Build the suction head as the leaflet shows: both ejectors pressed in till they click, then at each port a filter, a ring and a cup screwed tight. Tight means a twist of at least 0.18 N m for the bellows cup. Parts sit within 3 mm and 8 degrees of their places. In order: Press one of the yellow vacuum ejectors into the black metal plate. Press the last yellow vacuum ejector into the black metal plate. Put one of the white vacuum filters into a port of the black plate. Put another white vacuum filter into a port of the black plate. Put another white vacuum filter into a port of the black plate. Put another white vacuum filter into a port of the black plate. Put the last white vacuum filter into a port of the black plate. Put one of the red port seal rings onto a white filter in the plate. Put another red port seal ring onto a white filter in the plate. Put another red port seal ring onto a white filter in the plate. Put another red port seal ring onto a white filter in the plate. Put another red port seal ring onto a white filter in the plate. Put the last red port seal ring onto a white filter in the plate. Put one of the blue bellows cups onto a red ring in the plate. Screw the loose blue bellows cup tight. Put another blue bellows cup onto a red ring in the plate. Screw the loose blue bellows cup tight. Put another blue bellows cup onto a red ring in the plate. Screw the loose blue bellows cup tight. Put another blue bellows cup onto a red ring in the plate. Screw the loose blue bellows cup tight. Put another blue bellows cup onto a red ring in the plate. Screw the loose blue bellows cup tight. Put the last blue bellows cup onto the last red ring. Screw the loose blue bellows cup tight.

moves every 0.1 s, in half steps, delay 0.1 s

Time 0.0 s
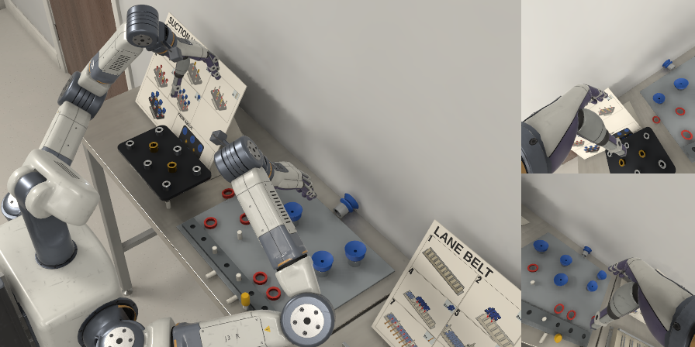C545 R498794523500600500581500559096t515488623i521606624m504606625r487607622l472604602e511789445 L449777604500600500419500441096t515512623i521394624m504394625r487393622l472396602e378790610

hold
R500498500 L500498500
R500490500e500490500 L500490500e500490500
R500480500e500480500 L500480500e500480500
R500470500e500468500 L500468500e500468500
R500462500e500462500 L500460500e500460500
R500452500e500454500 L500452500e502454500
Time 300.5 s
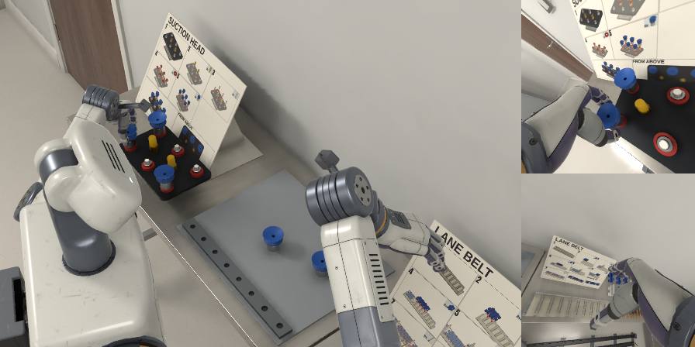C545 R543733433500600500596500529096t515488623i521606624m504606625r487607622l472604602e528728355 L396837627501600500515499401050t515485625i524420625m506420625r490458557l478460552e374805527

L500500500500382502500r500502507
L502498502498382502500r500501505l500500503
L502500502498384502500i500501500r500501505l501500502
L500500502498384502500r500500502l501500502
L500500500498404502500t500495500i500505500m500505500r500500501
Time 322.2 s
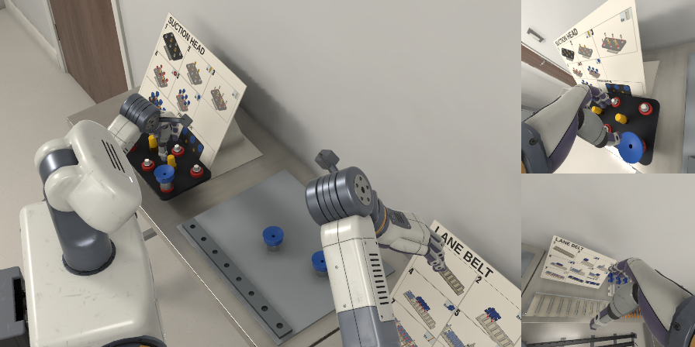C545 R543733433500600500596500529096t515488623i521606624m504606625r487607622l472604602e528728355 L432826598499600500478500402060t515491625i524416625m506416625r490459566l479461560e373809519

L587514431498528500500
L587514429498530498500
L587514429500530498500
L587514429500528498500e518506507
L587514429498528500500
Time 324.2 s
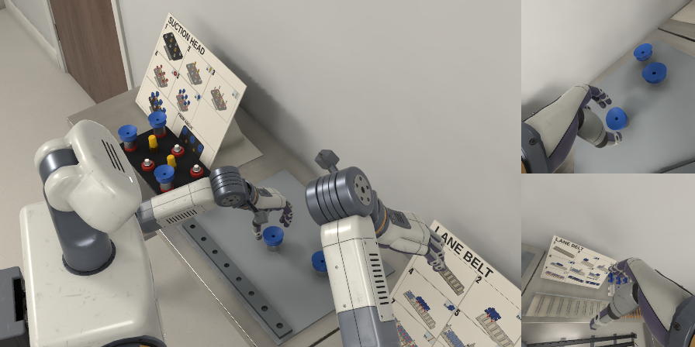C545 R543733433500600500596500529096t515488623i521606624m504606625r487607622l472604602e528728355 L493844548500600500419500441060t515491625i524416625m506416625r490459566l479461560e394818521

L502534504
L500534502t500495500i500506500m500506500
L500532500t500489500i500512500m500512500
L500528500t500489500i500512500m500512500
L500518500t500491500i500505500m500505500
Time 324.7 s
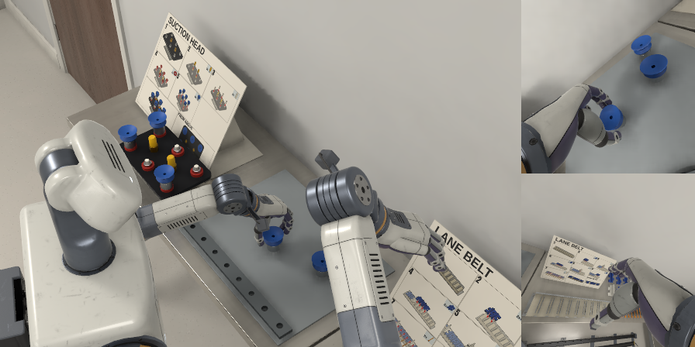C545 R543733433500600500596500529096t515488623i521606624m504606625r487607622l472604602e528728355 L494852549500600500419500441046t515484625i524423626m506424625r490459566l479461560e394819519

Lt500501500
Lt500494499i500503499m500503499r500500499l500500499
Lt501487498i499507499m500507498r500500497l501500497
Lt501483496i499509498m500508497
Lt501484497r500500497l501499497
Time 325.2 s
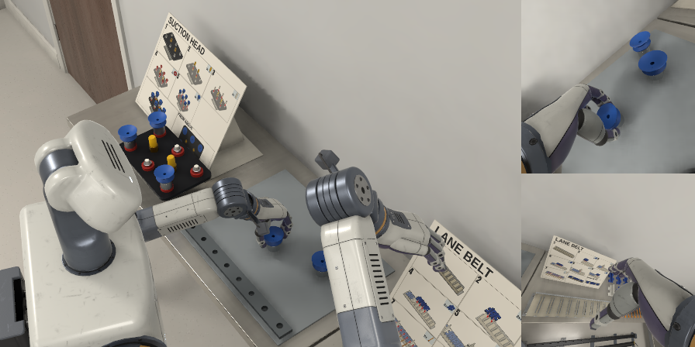C545 R543733433500600500596500529096t515488623i521606624m504606625r487607622l472604602e528728355 L494854549500600500419500441041t515482625i524426625m506426625r490459565l479461559e394819518

Lt501482497i499510499m500509498r500500497l501499497
L500496500500498500500
L494474506500494500500r500500497l500500498
L485450517500488500500r500500497l500500498
L464440542500478500500
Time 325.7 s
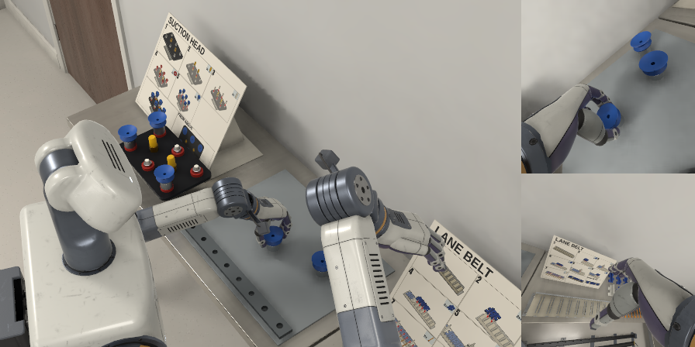C545 R543733433500600500596500529096t515488623i521606624m504606625r487607622l472604602e528728355 L493852549500600500420500440040t515482625i524427626m506427625r490460560l479460554e394819518

L445446563500472500500t501483497i499509498r500499497l500499498
L430454578500468502500
L426460584500468502500
L426470584500468500500
L426474584500468500500r499499499l500499499
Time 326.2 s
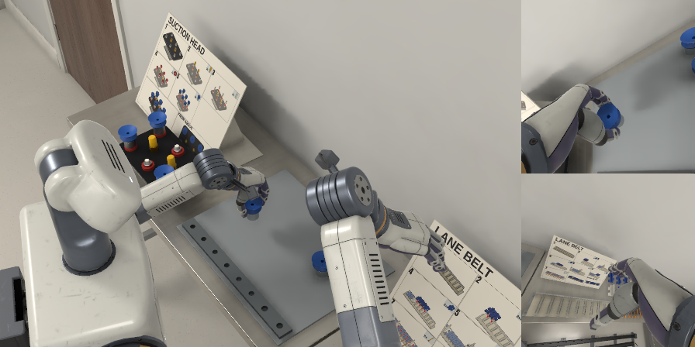C545 R543733433500600500596500529096t515488623i521606624m504606625r487607622l472604602e528728355 L478838567500600500439500421040t515482625i524427626m506427625r490459557l479459552e387815521

L424476586500466502500
L424476588500466502500e483484515
L424476586500466500500e485484517
L424478586500468500500
L424478586502468500500
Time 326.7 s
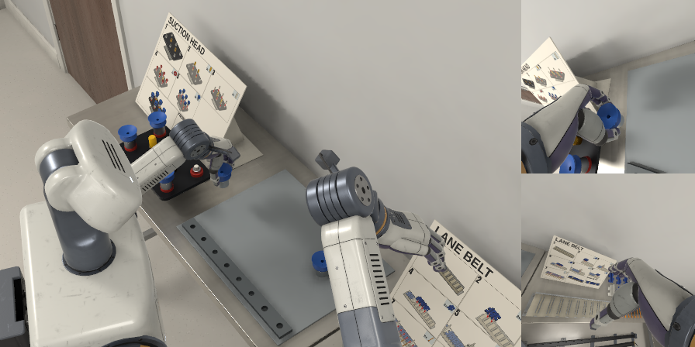C545 R543733433500600500596500529096t515488623i521606624m504606625r487607622l472604602e528728355 L460833587500600499462499407040t515482625i524427626m506427625r490458556l478458551e384812524

L424478586502468502500
L424480586502466502500
L426486584500468502500
L424498586500468500500
L428510580500470500500
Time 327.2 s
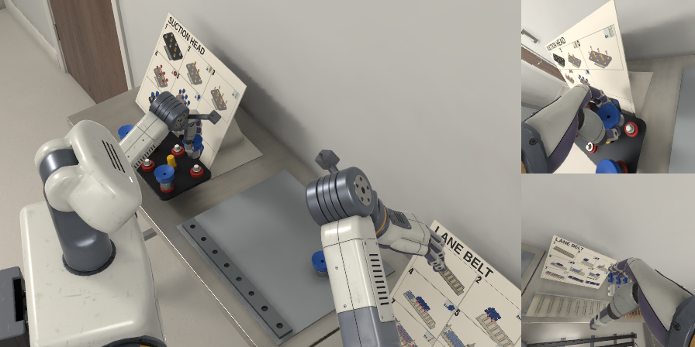C545 R543733433500600500596500529096t515488623i521606624m504606625r487607622l472604602e528728355 L439828611500600499493499400040t515482625i524427626m506427625r490458556l478458551e384808530

L449530557502476500500e503492512
L473540529502486502500
L492532508
hold
hold
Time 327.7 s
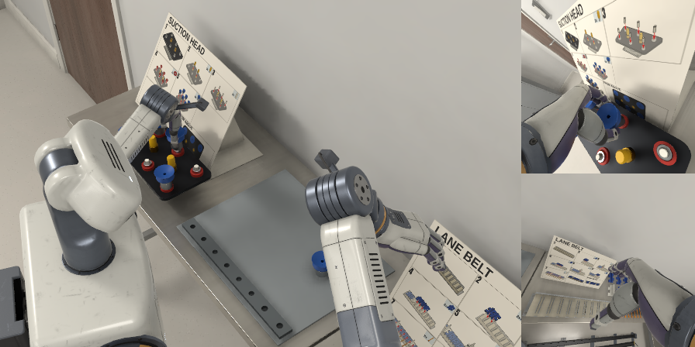C545 R543733433500600500596500529096t515488623i521606624m504606625r487607622l472604602e528728355 L429835622500600499507499400040t515482625i524427626m506427625r490458556l478458551e385808531

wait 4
L502500500
hold
hold
L500500502
hold
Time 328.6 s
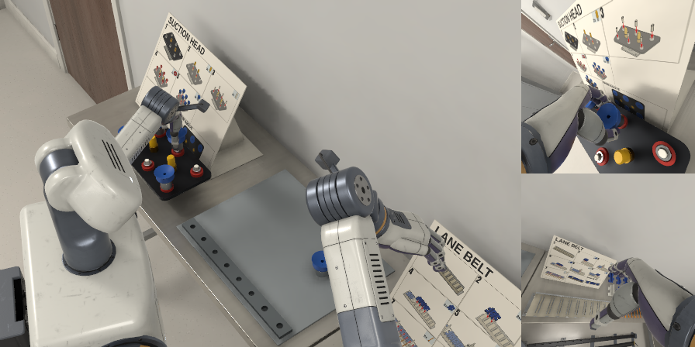C545 R543733433500600500596500529096t515488623i521606624m504606625r487607622l472604602e528728355 L430835621500600500507500400040t515482625i524427626m506427625r490458556l478458551e385808531

hold
hold
L498504500
L498506500
L498508500
L500508500
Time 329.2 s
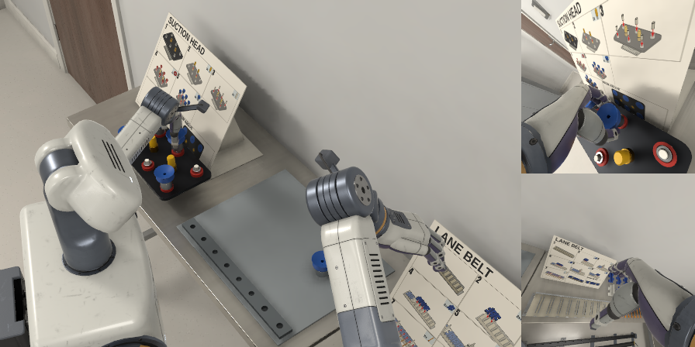C545 R543733433500600500596500529096t515488623i521606624m504606625r487607622l472604602e528728355 L429836622500600500507500400040t515482625i524427626m506427625r490458556l478458551e385808531

L500510500
L500508500
L500500500
Lt502482496m500507498r500499500
hold
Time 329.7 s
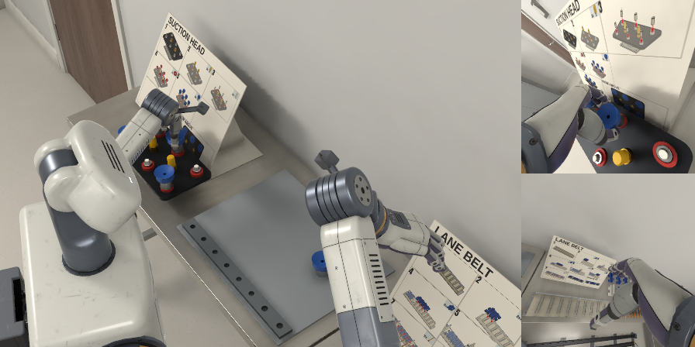C545 R543733432500600500596500529096t515488623i521606624m504606625r487607622l472604602e528728355 L429837622500600500507500400040t515482625i524427625m506428625r490458556l478458551e385808531

hold
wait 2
L502500498500546500500
L502500498500592500500t502478496i499510498m500509498
L500500498500612498500t503478495i499511497m500510497
L500498498500612498500
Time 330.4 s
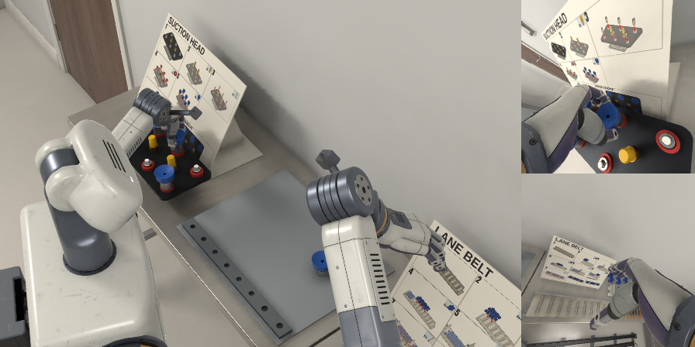C545 R543733433500600500596500529096t515488623i521606624m504606625r487607622l472604602e528728355 L429837622499600499468499405039t515481624i524427625m506427625r490457556l478458551e376802532

L502498500502610498500m500511497
L502496500502608498500t502481496i499513498e502454548
L502496500500594498500
L502494500500572496500t502482496i499511498m500509497
L502492498502544498500t501492499i499504499m500504499
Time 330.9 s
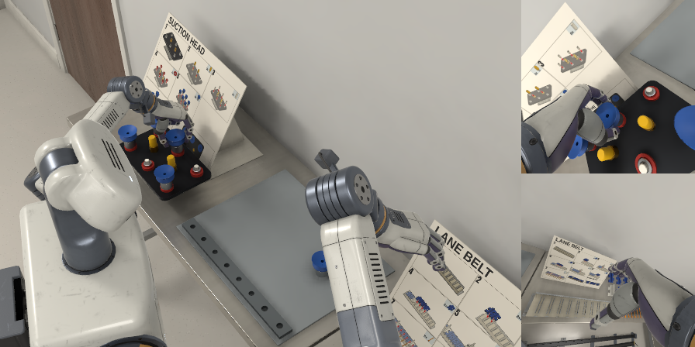C545 R543733433500600500596500529096t515488623i521606624m504606625r487607622l472604602e528728355 L429837622499600499408499460037t516480624i524427625m506429625r490457556l478458551e375793541

L502492498502516498500t500499500i500499500m500499500
L502492498500472500500t500502500i500497500m500497500
L502492498500426500500t500503500i500495500m500495500
L500496496502400500500t500502500
L498500496502392500500i500498500
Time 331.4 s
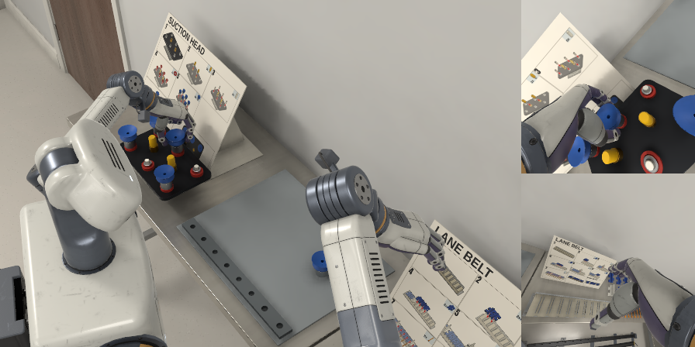C545 R543733433500600500596500529096t515488623i521606624m504606625r487607622l472604602e528728355 L430836622500600499414499448045t516484624i524423625m506424626r490457556l478458551e372795537

L500500500500394500500i500499500m500497500r500501502l500501501e508544462
L502502502500390500500l500501503
L502502502500390500500m500498499
L500500500502386502500r500500503l501501503
L500500500500384502500r500500504l501501504
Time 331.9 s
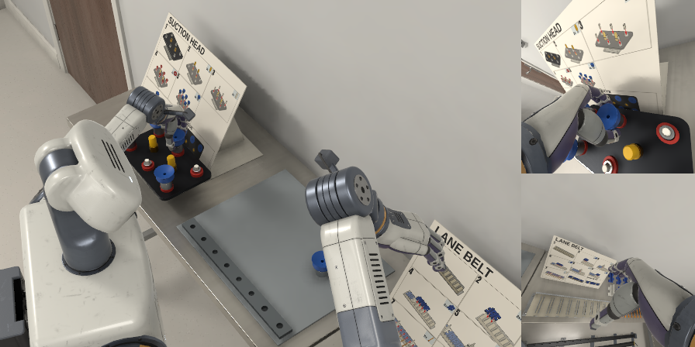C545 R543733433500600500596500529096t515488623i521606624m504606625r487607622l472604602e528728355 L430836621501600499483499401049t515485624i524422625m506421626r490458558l478459553e378804531

L500502500500382502500m500501500r500501503l501501504
L500502500498382502500m500501500r500500502l500501504
L500502500498382502500r500500502l500501502
L502500500498400502500t500495500i500505500m500505500r500501504l500500502
L502500498498444504500
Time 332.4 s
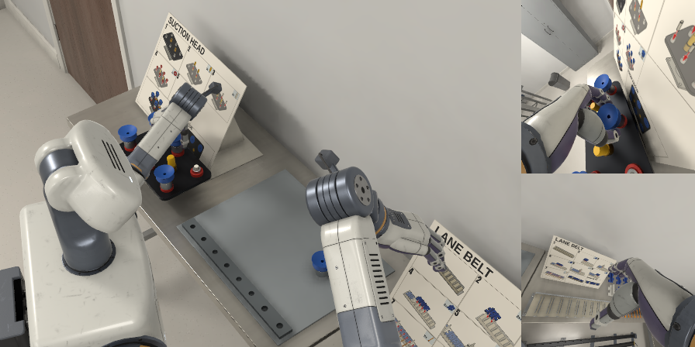C545 R543733433500600500596500529096t515488623i521606624m504606625r487607622l472604602e528728355 L429836622502600501576499435049t515485624i524422625m506421625r490459562l478461558e404809537

L500500498498498502500i500505500m500505500e498494506
L498502498498558502500t499496500i499500500m500499500e437506483
L498502498500598500500t500494499i499504499m500503499
L498502498500616500500t500486497i499508498m500507498r500500497l501500498
L498500498500618500500t501479495i499512498m500511497
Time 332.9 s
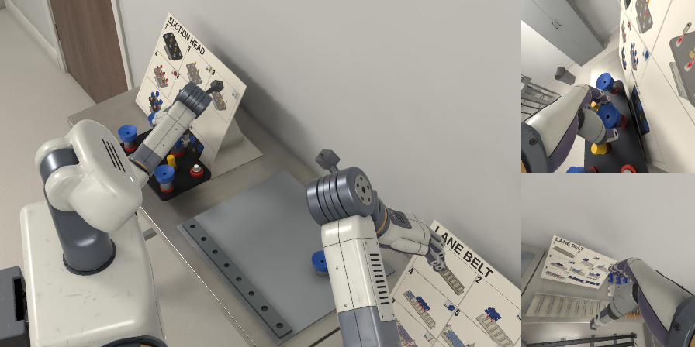C545 R543733432500600500596500529096t515488623i521606624m504606625r487607622l472604602e528728355 L430836621500600500560500420042t516481625i523425625m506424625r490460566l478461559e395809535

L498500500500618500500r500500497l501499497e397476475
L498500500500618500500t500479495i499512498m500511497r500500497l501499497
L498500500500618498500
L498500500500614498500r500500497l500500498
L498500500500612498500r500500497l500500498
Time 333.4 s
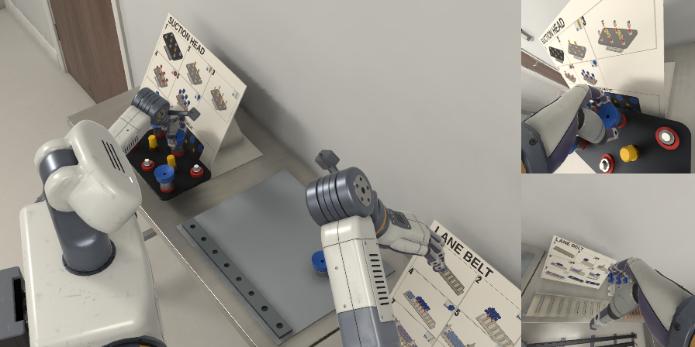C545 R543733433500600500596500529096t515488623i521606624m504606625r487607622l472604602e528728355 L430836621499600500462499407039t516480624i524426625m507425625r490460561l479460555e373799533

L500500500500610498500
L500500502500608498500r500499497l500499498
L500500502500602498500t501483496i499509498m499508498
L500498502500566498500t500493499i500503499m500503499r499500500l501500500
L500498502500522498500t500501500i500499500m500499500r500501502l500501501
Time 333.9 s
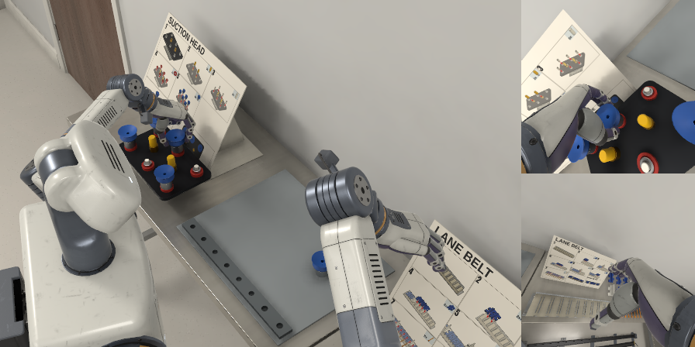C545 R543733432500600500596500529096t515488623i521606624m504606625r487607622l472604602e528728355 L430837621500600500404500474040t516481624i524427625m506425625r490459557l478459552e375789544

L500498500500466500500t500502500i500497500m500497500
L500500500500420500500t499503500i500495500m500495500e483546449
L500500498500396500500t500502500e493562438
L502500500500392500500m500499500
L502498502500392500500t500501500r500500502l501500502e520550463
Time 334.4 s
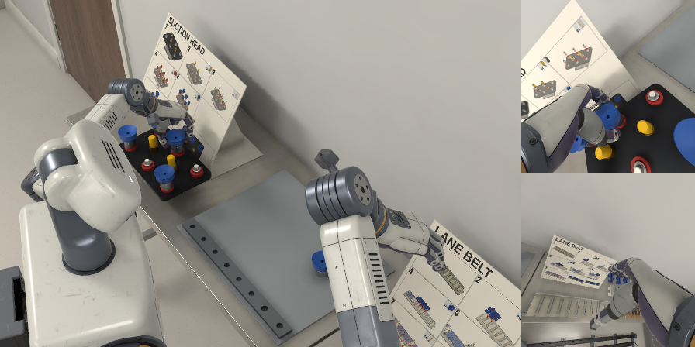C545 R542733432500600500596500529096t515488623i521606624m504606625r487607622l472604602e528728355 L429836621500600499428500430048t515484624i524421625m506421625r490460559l478460554e373798534

L502500502502388500500t500501500r500499504l500500503
L500502502502382500500r500500504l500500503
L500500502500382502500r500499503l500500503
L500500500500382502500m500499500r500500502
L502498500500382502500r500500502
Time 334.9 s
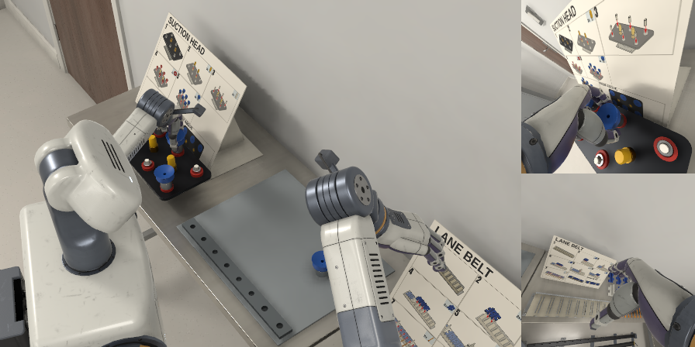C545 R543733433500600500596500529096t515488623i521606624m504606625r487607622l472604602e528728355 L429837621501600500509500400049t515485624i524421625m506421625r490460563l478460557e384808531

L502500500498382502500r500500502l500500501e610502538
L500500502498382502500t500499500i500501500m500501500l501501502
L500500500498412504500t500495500i500505500m500505500
L500498498498458502500
Lt500495500i500504500m500505500
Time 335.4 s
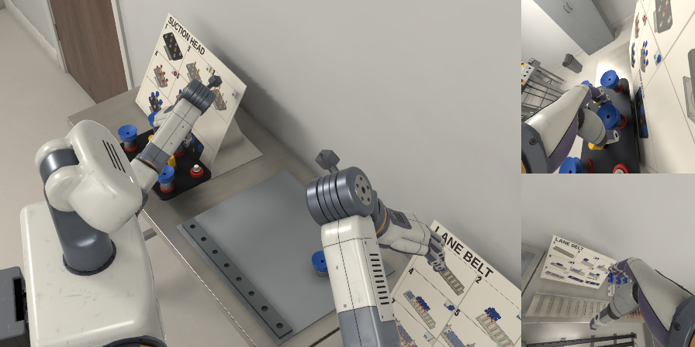C545 R543733433500600500596500529096t515488623i521606624m504606625r487607622l472604602e528728355 L430837621500600500589500455045t516483624i524423625m506423625r490460566l479461560e412808540

Lt499500500i500499500m500499500
L500500500500500502500t500492499i499503500m500503500r500500499l500500499
Lt500484497i499507499m500506498r500500497l500500497
Lt501478495i499511498m500510497
L500500500500510500500r500500497l501500497
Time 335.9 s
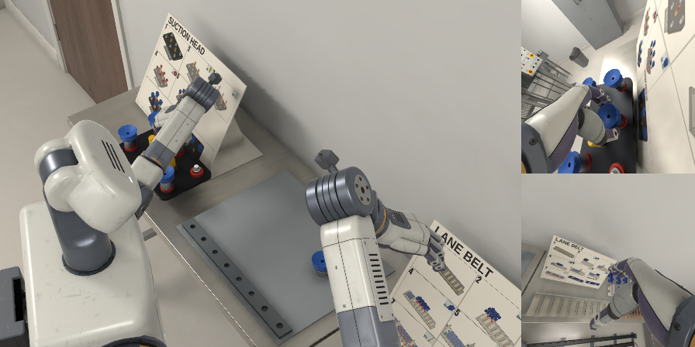C545 R543733433500600500596500529096t515488623i521606624m504606625r487607622l472604602e528728355 L430836621500600500590500456041t515481624i524425625m506425625r490460565l479461559e412808540

L498500500500550500500t502479495i499512498m500511497r500500497l501499497
L498500500500592500500t502479495e406512467
L498500500500612500500r500500497l500500498
L500500500500616498500i498511498r500500497l500500498
L500500500500618498500
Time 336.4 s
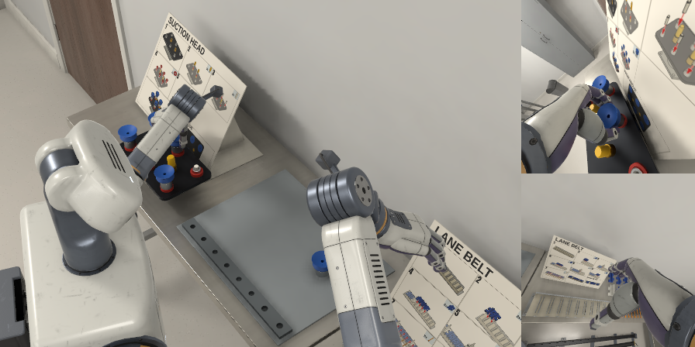C545 R543733432500600500596500529096t515488623i521606624m504606625r487607622l472604602e528728355 L430836621499600500555500417039t516480624i525426625m506426625r491460561l479460555e397810534

L500500500500620498500r499499497l500499498
L500500500500618500500
L500500500500614498500
L500500500500612498500r500499499l500499499
L500500500500610498500
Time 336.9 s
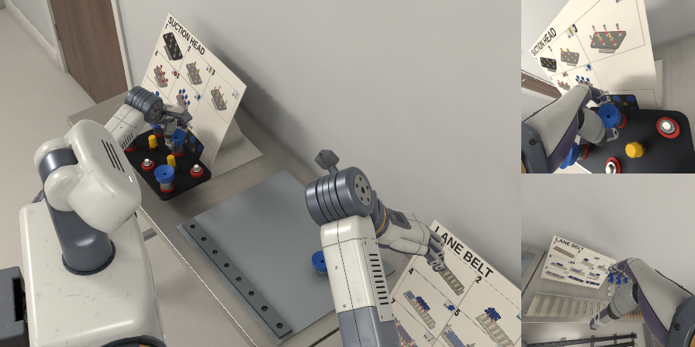C545 R543733433500600500596500529096t515488623i521606624m504606625r487607622l472604602e528728355 L429837621499600500448499415039t516480624i524425625m506426625r490459557l479460552e373798534

L502500500500606498500
L502500500500604498500t501482496i499510498m500508498r500499499
L502500500500572498500t500492499i500504500m500504500
Lt500501500i500499500m500499500r500501500
L500500498500474500500t500502500i500497500m500497500r500501501
